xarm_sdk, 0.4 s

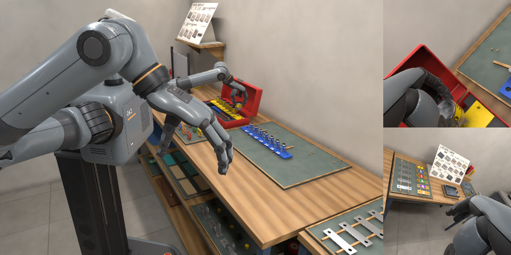R 423 -398 1198, 0 0 -100, 100 0 0, 96, tips 17 -13 122, 29 106 123, 6 107 125, -18 107 121. L 423 656 916, 0 -1 -100, -92 -39 0, 30, tips 16 -26 123, 26 -72 125, 6 -73 124, -13 -42 57. Base. Camera 530 -813 1453, -23 88 -42, 97 24 -2
right.set_servo_cartesian([423.0, -397.7, 1198.1, -179.8, 0.2, 89.8])
right.set_gripper_position(850)
right.move_thumb(16.8, -12.7, 121.9)
right.move_index(29.1, 106.0, 123.5)
right.move_middle(5.6, 107.0, 124.6)
right.move_ring(-18.0, 106.8, 121.1)
left.set_servo_cartesian([423.4, 656.3, 916.3, 180.0, -0.6, -66.8])
left.set_gripper_position(265)
left.move_thumb(15.7, -25.9, 122.9)
left.move_index(25.8, -71.7, 124.7)
left.move_middle(5.6, -73.0, 124.2)
left.move_ring(-13.5, -41.9, 56.7)
base.move(0.0, 0.0, 0.0)

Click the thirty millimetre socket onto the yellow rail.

right.set_servo_cartesian([422.7, -398.2, 1198.1, -179.8, 0.1, 89.8])
left.set_servo_cartesian([424.1, 655.6, 894.3, 180.7, -1.3, -65.0])
left.set_gripper_position(133)
left.move_thumb(24.8, -73.9, 95.9)
left.move_index(23.8, -43.2, 114.2)
left.move_middle(5.6, -47.3, 113.6)
left.move_ring(-13.2, -41.1, 57.1)
